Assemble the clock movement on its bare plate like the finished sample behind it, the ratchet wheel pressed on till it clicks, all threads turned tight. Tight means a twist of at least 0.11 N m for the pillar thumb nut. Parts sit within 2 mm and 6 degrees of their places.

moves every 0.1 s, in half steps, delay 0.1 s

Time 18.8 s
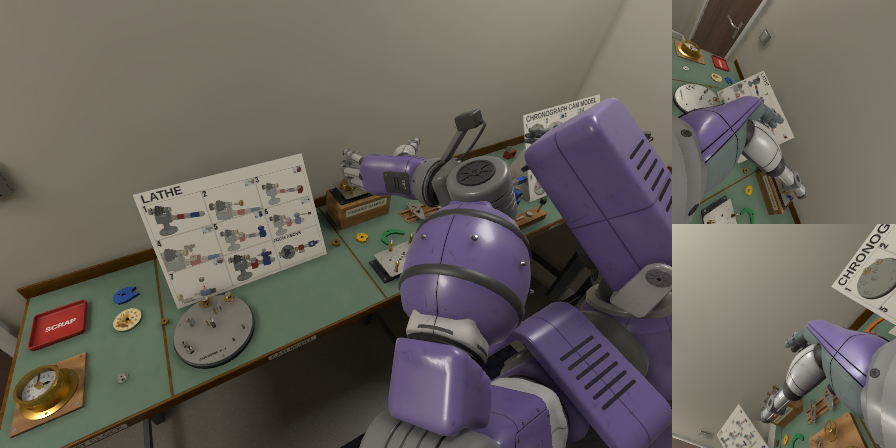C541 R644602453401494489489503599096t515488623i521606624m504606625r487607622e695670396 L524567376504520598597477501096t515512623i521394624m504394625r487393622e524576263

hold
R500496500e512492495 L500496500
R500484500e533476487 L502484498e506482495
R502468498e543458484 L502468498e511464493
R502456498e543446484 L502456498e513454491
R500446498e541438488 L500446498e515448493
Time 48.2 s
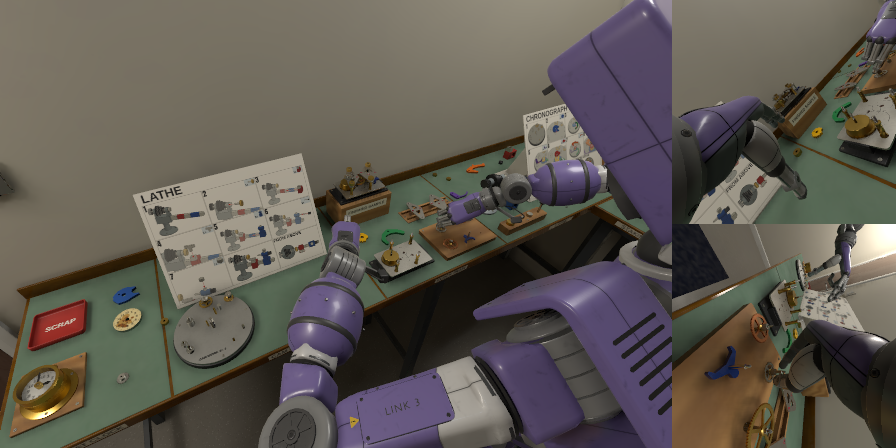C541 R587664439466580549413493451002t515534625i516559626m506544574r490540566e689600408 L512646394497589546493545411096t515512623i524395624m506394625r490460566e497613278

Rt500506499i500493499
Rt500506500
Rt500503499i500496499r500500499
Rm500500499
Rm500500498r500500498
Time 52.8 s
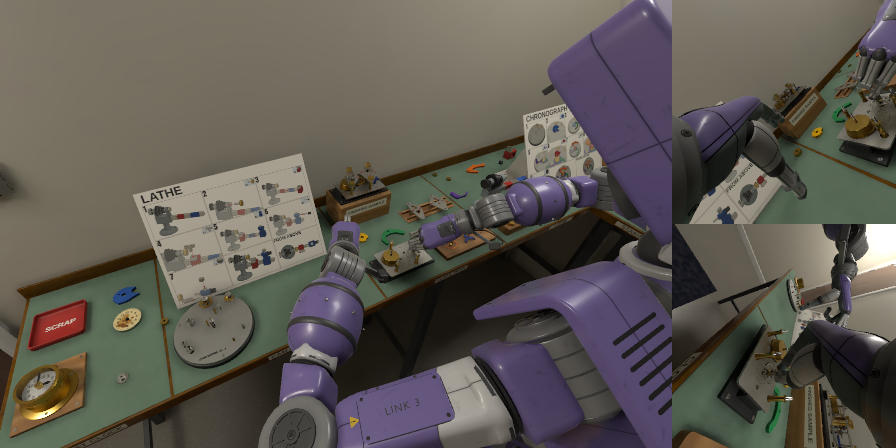C541 R559659409461579546414487450000t515538625i516554626m506544572r490540564e670610412 L512646394497589546493545411096t515512623i524395624m506394625r490460566e497613278

R500500500
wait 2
R500502500
R500504500
R498506500
R498508500498500500500
R500506500
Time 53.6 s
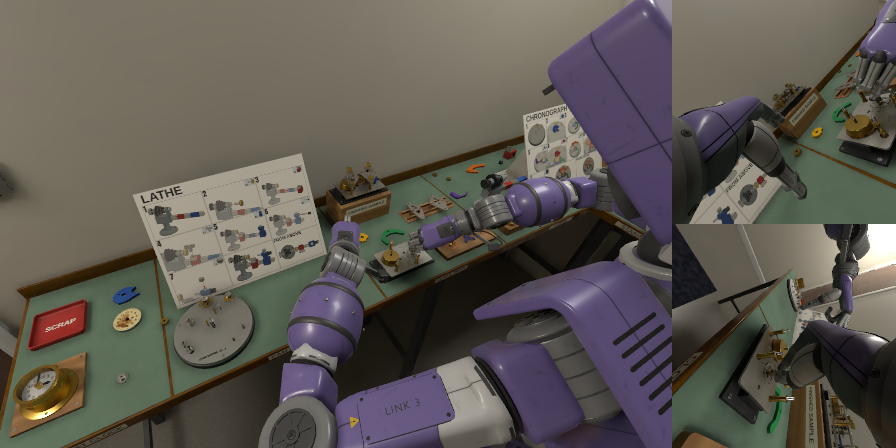C541 R559660409461579546414487450000t515538625i516554626m506544572r490540564e670611412 L512646394497589546493545411096t515512623i524395624m506394625r490460566e497613278

hold
hold
hold
Rt500501499i500498499
Rt501500500i500499500
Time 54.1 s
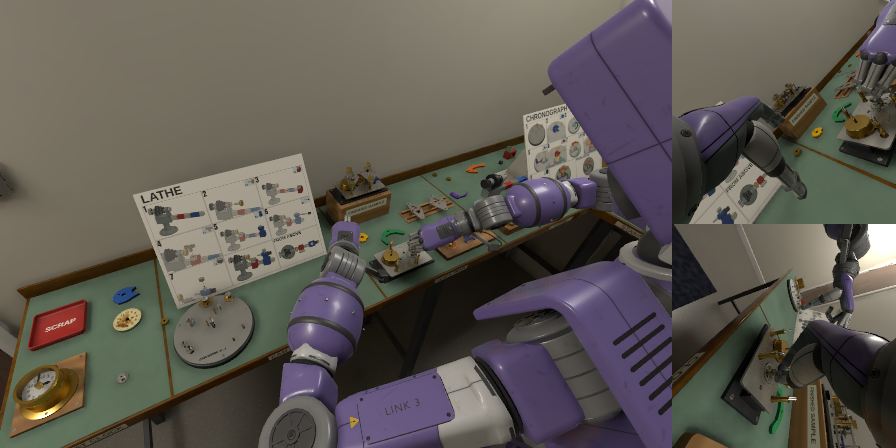C541 R559661409461580546414487450000t515538625i516554626m506544572r490540564e670611412 L512646394497589546493545411096t515512623i524395624m506394625r490460566e497613278

Rt500499500i500501500
Rt500498500i500502500
Rt500498500i500503500
Rt500497500i500504500
Rt500496500i499507500m500500501r500500501
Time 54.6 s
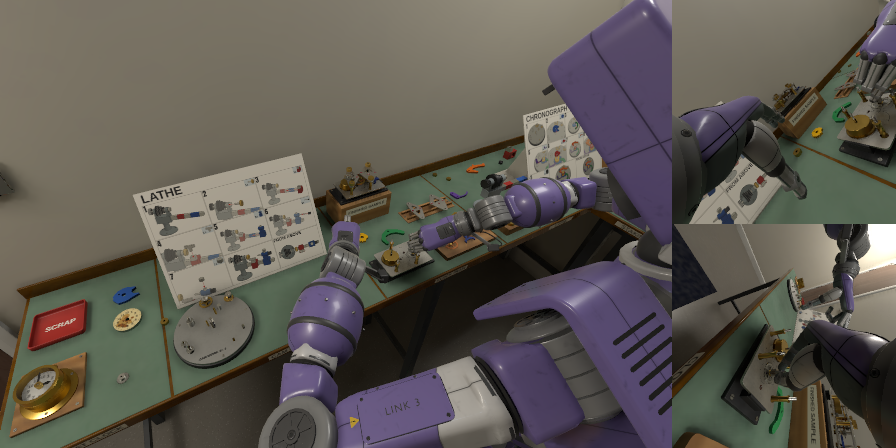C541 R559661409461580546414487450000t515535625i516556626m506544572r490540564e670611412 L512646394497589546493545411096t515512623i524395624m506394625r490460566e497613278

Rt500498500i499505500
Ri499503500m500500502r500500502
hold
Ri500499499
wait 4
R500474502t500497500i499504500
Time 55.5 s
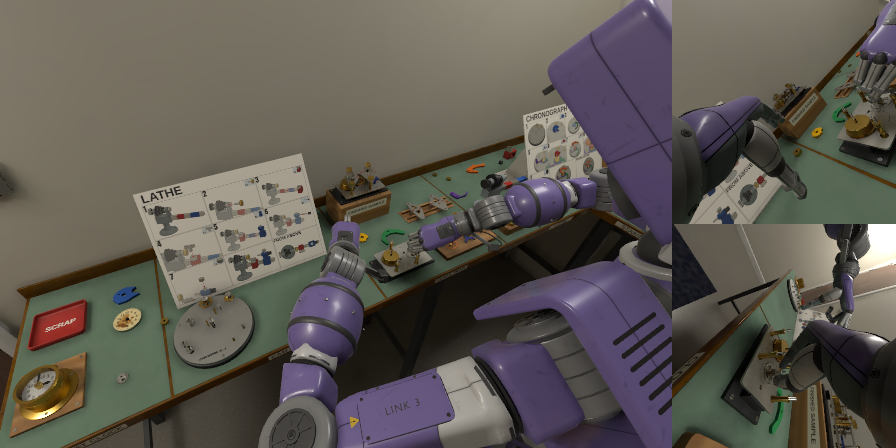C541 R559661409461580546414487450004t515533625i516560625m506544574r490540566e670611412 L512646394497589546493545411096t515512623i524395624m506394625r490460566e497613278

R506450503500498498500
R537454513502488498500
R568474524504478496500i500501500
R577488529504476496500
R573496529504478496500
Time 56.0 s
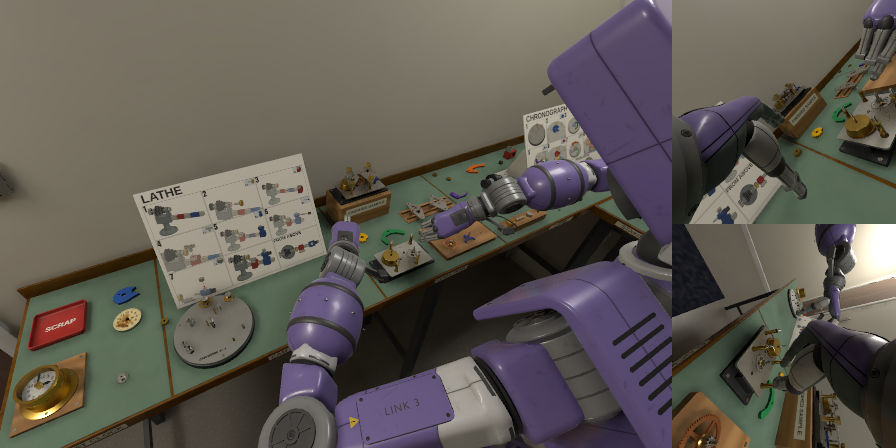C541 R569652412458580543420490441009t515530625i515563625m506544574r490540566e677599413 L512646394497589546493545411096t515512623i524395624m506394625r490460566e497613278

R571500530504478496500e556478479
R575502531504474496500e567522468
R577508527504474498500
R556522519502482500500
R523532508500492500500
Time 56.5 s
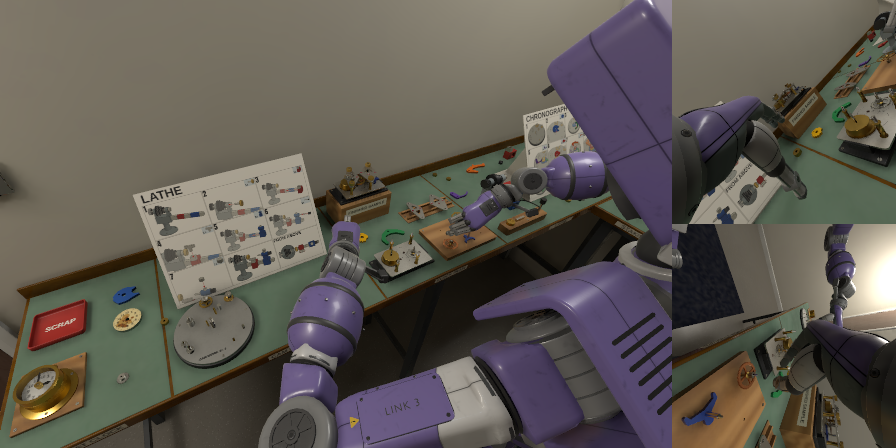C541 R588653420451579536434494425009t515530625i515563625m506544574r490540566e693596406 L512646394497589546493545411096t515512623i524395624m506394625r490460566e497613278

R504526502
hold
hold
hold
hold
R498514502
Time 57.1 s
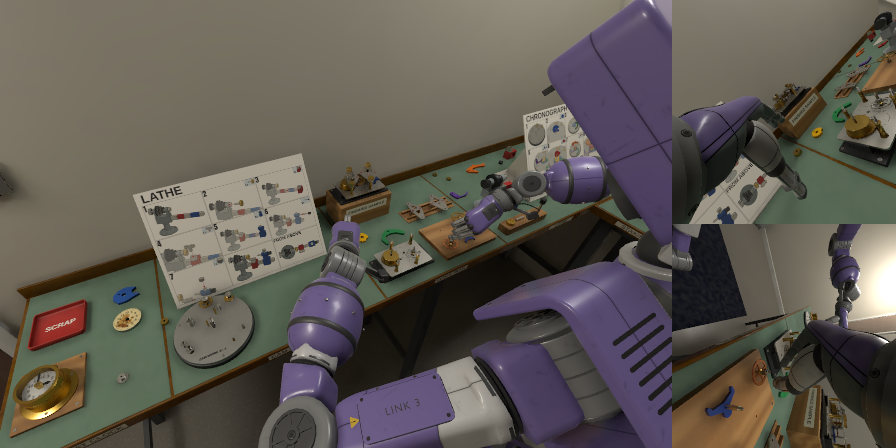C541 R589657420451580535436494424009t515530625i515563625m506544574r490540566e695598405 L512646394497589546493545411096t515512623i524395624m506394625r490460566e497613278

R498530502
R498532500
R500524498
R500514500
R500504500
